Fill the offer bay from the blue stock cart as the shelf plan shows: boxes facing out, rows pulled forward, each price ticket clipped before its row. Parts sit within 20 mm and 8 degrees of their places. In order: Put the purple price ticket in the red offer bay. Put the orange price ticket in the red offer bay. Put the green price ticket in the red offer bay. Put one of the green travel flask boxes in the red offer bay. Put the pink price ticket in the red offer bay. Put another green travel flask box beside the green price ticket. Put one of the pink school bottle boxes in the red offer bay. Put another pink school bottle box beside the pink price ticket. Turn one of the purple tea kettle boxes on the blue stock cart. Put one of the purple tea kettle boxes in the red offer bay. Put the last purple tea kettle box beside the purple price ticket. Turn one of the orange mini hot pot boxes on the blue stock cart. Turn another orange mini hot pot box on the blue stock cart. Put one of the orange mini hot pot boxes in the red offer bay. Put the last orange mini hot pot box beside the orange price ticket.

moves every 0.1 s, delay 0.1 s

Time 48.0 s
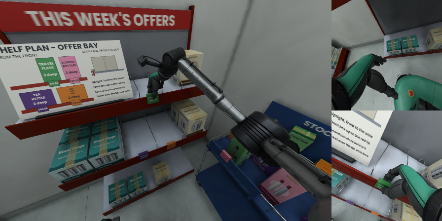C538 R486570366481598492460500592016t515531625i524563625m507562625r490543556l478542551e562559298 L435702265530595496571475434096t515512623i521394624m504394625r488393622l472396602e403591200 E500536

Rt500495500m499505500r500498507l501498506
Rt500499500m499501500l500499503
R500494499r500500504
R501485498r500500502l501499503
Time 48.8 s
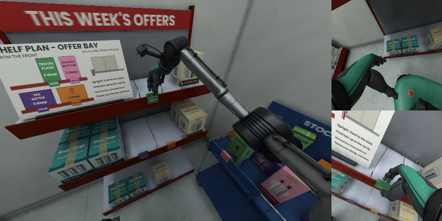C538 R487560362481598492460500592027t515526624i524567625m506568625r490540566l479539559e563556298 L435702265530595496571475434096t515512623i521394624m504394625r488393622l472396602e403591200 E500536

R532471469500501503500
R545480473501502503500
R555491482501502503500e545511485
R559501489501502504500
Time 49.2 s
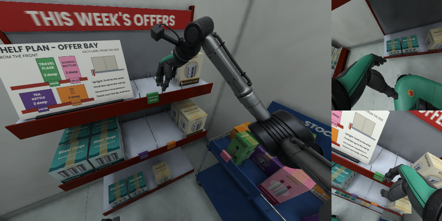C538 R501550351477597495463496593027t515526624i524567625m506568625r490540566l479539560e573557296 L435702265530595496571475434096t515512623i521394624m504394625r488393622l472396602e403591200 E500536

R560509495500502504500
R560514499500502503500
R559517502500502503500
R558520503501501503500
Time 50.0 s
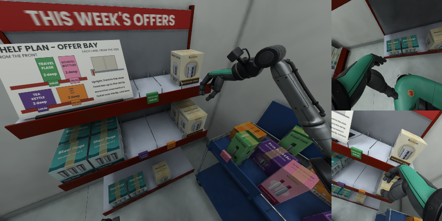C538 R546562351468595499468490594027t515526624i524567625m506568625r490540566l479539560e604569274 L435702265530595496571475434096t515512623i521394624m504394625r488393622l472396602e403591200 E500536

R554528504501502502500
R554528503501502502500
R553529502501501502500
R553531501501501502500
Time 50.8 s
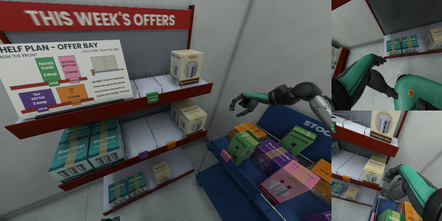C538 R588585352462593503472485595027t515526624i524567625m506568625r490540566l479539560e616574251 L435702265530595496571475434096t515512623i521394624m504394625r488393622l472396602e403591200 E500536

R549534495501501501500
R548536493501501501500
R546536491501501501500
R544535490500501501500
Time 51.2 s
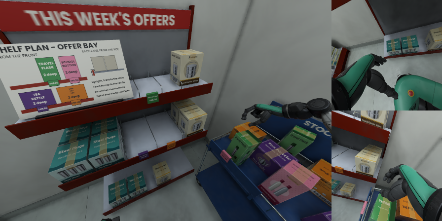C538 R607599350461592505474483595027t515526624i524567625m506568625r490540566l479539560e616576246 L435702265530595496571475434096t515512623i521394624m504394625r488393622l472396602e403591200 E500536

R536530490500501501500
R526522492
R515514495
R507506498
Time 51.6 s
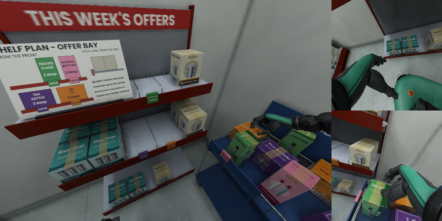C538 R621610347459591506475483595027t515526624i524567625m506568625r490540566l479539560e615578246 L435702265530595496571475434096t515512623i521394624m504394625r488393622l472396602e403591200 E500536

R502501500500500500500
R500499500
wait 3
Rt500498500i500504500m500501500
Rt500484502i500520500m500511501r500499505l500500501
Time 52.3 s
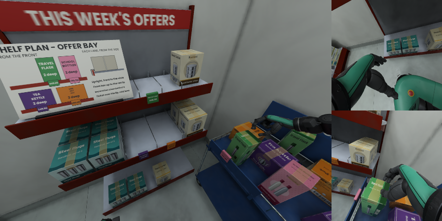C538 R622611346459591506475483595027t515526624i524567625m506568625r490540566l479539560e615578246 L435702265530595496571475434096t515512623i521394624m504394625r488393622l472396602e403591200 E500536

Rt500462498i499542494m500530499r498509529l500500515
Rt500448487i498549486m499546491r495543547l497520540
Rt499455482i497541483m498548484r494581535l492562539
Rt498473484i498523487m498531486r496575512l490584509
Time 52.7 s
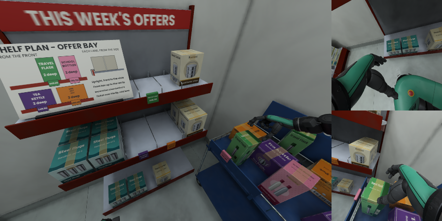C538 R622611346459591506475483595094t515492624i523606621m506596624r488549596l479539578e615578246 L435702265530595496571475434096t515512623i521394624m504394625r488393622l472396602e403591200 E500536

Rt500489492i499511493r502550491l494563489
Rt501496496m499507495r503519491l498530480
Rr503509495l500509490
R499504500t500507505i500493505m500494505r501496505l502492508
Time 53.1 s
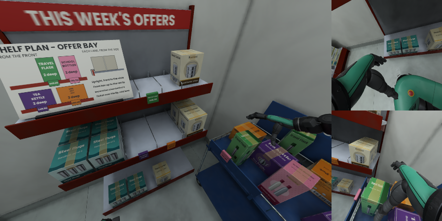C538 R622610346459591506475483595096t515465608i521629608m504628610r487627606l470621589e615578246 L435702265530595496571475434096t515512623i521394624m504394625r488393622l472396602e403591200 E500536

R496512501500499500500t500512510i500487510m500488510r500490509
R494519501t500512509i500487510m500488510r500489509
R493522501500498499500t500509506i500489508m500489508r500489508
R493524501500498499500t500505503i500495504m500494504r500495503l501497502
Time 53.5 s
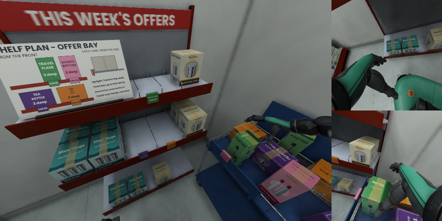C538 R621614347459591506475483595096t515474615i521619616m504619618r487620613l471613596e614579247 L435702265530595496571475434096t515512623i521394624m504394625r488393622l472396602e403591200 E500536

R493523501500498500500t500503502i500496503m500496503r500495503
R493522501500498500500t500503502m500498501
R495519500t500499500i500496501
R496517500t500503500i500494502m500497501
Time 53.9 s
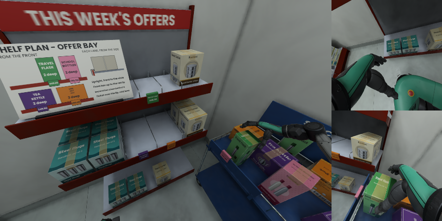C538 R618624347459591504472483594096t515480619i521613621m504613622r488613618l472610598e611582248 L435702265530595496571475434096t515512623i521394624m504394625r488393622l472396602e403591200 E500536

R497514499t500499499i500500499m500500499
R498509500t500502500i500502499m500500499
R499504500i500503499m500501499
Rm500501500
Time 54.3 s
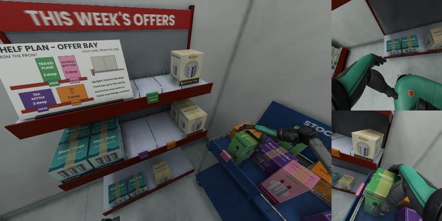C538 R617629347460591504471483594096t515481619i521611621m504612622r488613618l472610598e610584249 L435702265530595496571475434096t515512623i521394624m504394625r488393622l472396602e403591200 E500536

hold
hold
Rt500503502i500496503m500495503r500496503l500495504
hold
Rt500503502i500494503m500495503r500495503
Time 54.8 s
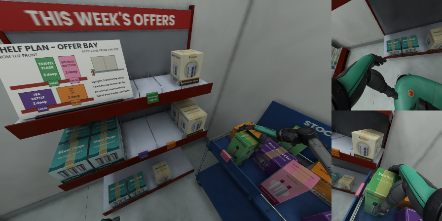C538 R617630347460591504471483594096t515483620i521611622m504610623r488611619l472608600e610584249 L435702265530595496571475434096t515512623i521394624m504394625r488393622l472396602e403591200 E500536

Rt500503502i500492503m500495501r500494501l500495503
Rt500503502i500497501m500495501r500494501l500496503
Rt500499500m500495500
Rt500499499m500494500r500494500
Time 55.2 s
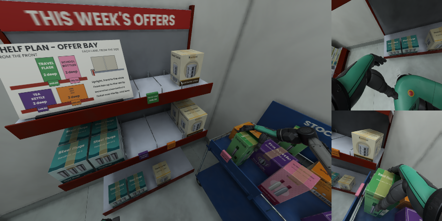C538 R617630347460591504471483594096t515484622i521607624m504604625r488604622l472602603e610584249 L435702265530595496571475434096t515512623i521394624m504394625r488393622l472396602e403591200 E500536

Rm500495500l500496502
Rm500495500r500495500l500495502
Rm500495500r500495500l500495502
Rm500495500r500495500l500499500
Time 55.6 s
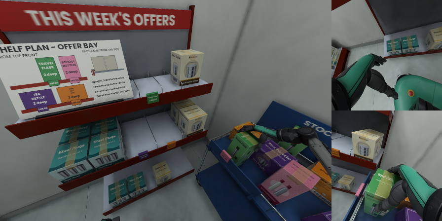C538 R617629347460591504471483594096t515483620i521605624m504598625r488598622l473595607e610584249 L435702265530595496571475434096t515512623i521394624m504394625r488393622l472396602e403591200 E500536

Rm500495500r500495500
Rm500495500r500495500l500503499
Rm500495500r500495500
Rt500510503i499496501m500499500r499500500l500501500
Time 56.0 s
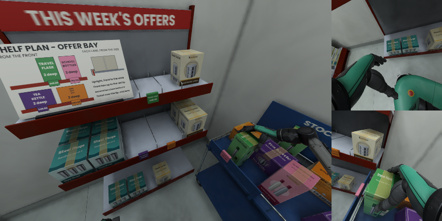C538 R617629347460591504471483594096t516483620i521605624m504593625r488593621l473594607e610584249 L435702265530595496571475434096t515512623i521394624m504394625r488393622l472396602e403591200 E500536

Rt500522506i499490503m500496500r500501500
Rt501532506i499484504m500493500r500501500
R500501500500500500500t502530505i499482504m500491500r500496500
Rm500489499r500494500
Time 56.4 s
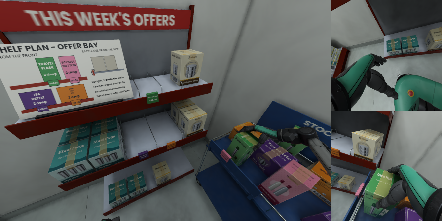C538 R617629347460591505471482594091t515492624i521603625m504593625r488594621l472594607e610584249 L435702265530595496571475434096t515512623i521394624m504394625r488393622l472396602e403591200 E500536

Rt501525503
Rr500497501
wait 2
R500493500i499482503r501494500
R500485500
R500476501
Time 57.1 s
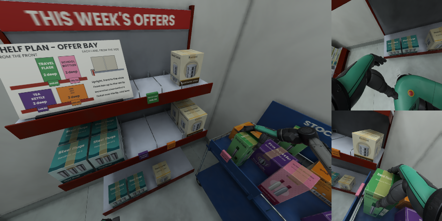C538 R617628346460591504471483594089t515492624i521600626m504592625r487592622l472594607e610584248 L435702265530595496571475434096t515512623i521394624m504394625r488393622l472396602e403591200 E500536

R501470500i499488502r500496500
R504461496e513486492
R508452493
R509445490500501500500
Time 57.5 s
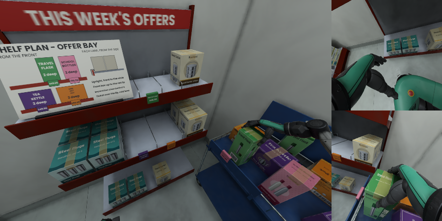C538 R618616346460592504471483594088t515492624i521598626m504592625r487592622l472594607e613581246 L435702265530595496571475434096t515512623i521394624m504394625r488393622l472396602e403591199 E500536

R508444487
R502445483500502501500
R496446480500502501500
R487451475500502501500
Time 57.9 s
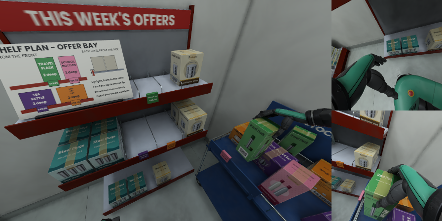C538 R619595340460591506473483595088t515492624i521598626m503592625r487592622l472594607e619574240 L435702265530595496571475434096t515512623i521394624m504394625r488393622l472396602e403591199 E500536

R479456471500502500500t501524503
R471464468500503500500
R467469466
R465472464499502501500
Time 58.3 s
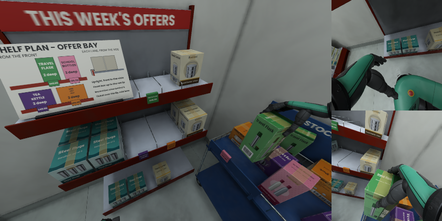C538 R610579329461592508477482596088t515492624i521598626m503592625r487592622l472594607e620573230 L435702265530595496571475434096t515512623i521394624m504394625r488393622l472396602e403591200 E500536

R466470465499502501500
R471465466499502501500
R478460467t500523503m501489500
R486457470500501501500
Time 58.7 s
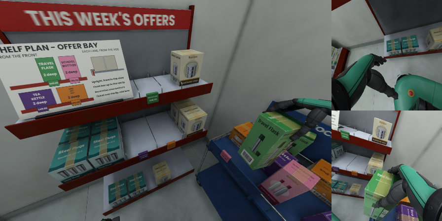C538 R598566315461592509480482596088t515492624i521598626m503592625r487592622l472594607e618578222 L435702265530595496571475434096t515512623i521394624m504394625r488393622l472396602e403591200 E500536

R492457475
R497465482
R499475489
R500487495
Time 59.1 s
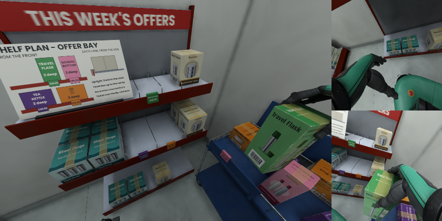C538 R595552306461592509481482597088t515492624i521598626m504592626r487592622l472594607e619576223 L435702265530595496571475434096t515512623i521394624m504394625r488393622l472396602e403591200 E500536

R500494498
hold
Rt500522503
hold
B501502504
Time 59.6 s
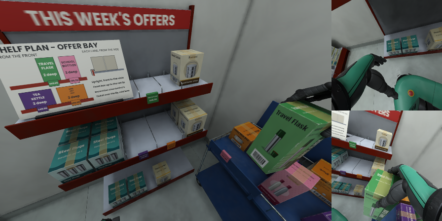C538 R595550305460591509481482597088t515492624i521598626m504592626r487592622l472594607e620575224 L435702265530595496571475434096t515512623i521394624m504394625r488393622l472396602e403591200 E500536

B504508516
B509517533
B513526550
B516533562
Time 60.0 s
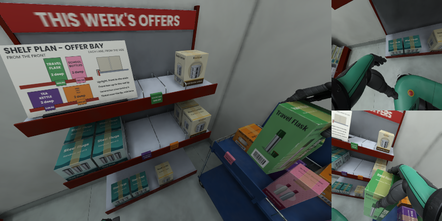C538 R595550305460591509481482596088t515492624i521598626m504592626r487592622l472594607e618575225 L434702265529596497571476434096t515512623i521394624m504394625r488393622l472396602e402591201 E500536

B517538570
Rt499521503i500489502 B518539573
B517537570
B515532562
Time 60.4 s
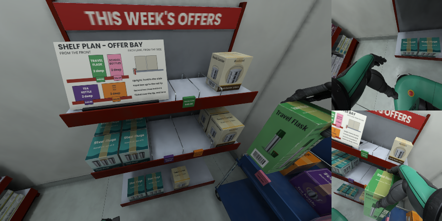C538 R595550305460591509481483597088t515492624i521598626m504592626r487592622l472594607e620575223 L435702264530595496571475434096t515512623i521394624m504394625r488393622l472396602e403591199 E500536

B512526550
B509518534
B505509516
hold
